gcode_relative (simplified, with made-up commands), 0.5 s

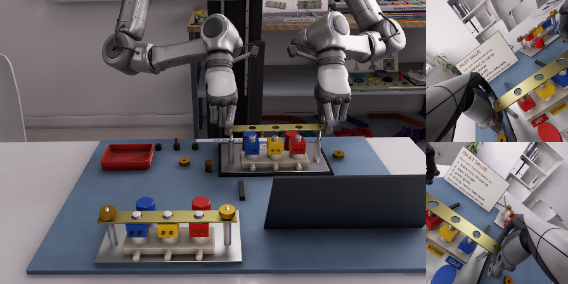R 571 -35 111, 3 0 -100, 100 2 3, 14, tips 16 29 122, 18 70 123, 7 48 68, -11 46 60. L 568 193 111, 3 0 -100, -100 -1 -3, 13, tips 16 -30 122, 18 -72 123, 7 -48 68, -11 -46 60. Base. Camera 1364 -44 518, -88 -3 -48, -2 100 -2

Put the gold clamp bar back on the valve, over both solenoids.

T1 G91 G1 X-0.6 Y-0.1 Z-23.4 A0.0 B0.0 C0.0 S0.0
T2 G91 G1 X0.4 Y-0.1 Z-22.8 A0.0 B0.0 C0.0 S0.0
